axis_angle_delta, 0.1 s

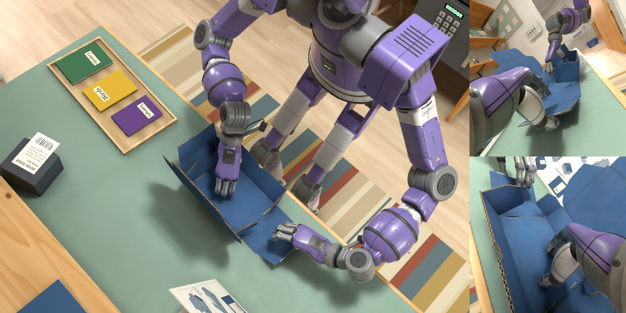R 384 -11 752, 0 0 -100, 80 60 0, 50, tips 12 14 124, 20 79 125, 4 79 125, -13 81 122. L 396 227 768, 12 -49 -86, -21 84 -51, 51, tips 16 -14 125, 21 -80 126, 4 -80 125, -12 -80 122. Base. Camera 961 435 2167, -40 -30 -87, -70 71 7

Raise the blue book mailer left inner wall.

right position: -0.3 -0.2 -1.3; rotation: -0.44 0.87 -0.23 0.3; gripper: 5.1; thumb: 0.3 0.0 0.1; index: 0.1 0.0 0.0; middle: 0.0 0.0 0.1; ring: 0.0 -0.1 0.0
left position: -0.1 -2.1 0.1; rotation: -0.85 -0.15 -0.50 3.4; gripper: 5.2; thumb: 0.0 0.0 0.0; index: 0.0 0.0 0.0; middle: 0.0 0.1 0.0; ring: 0.0 0.0 0.0
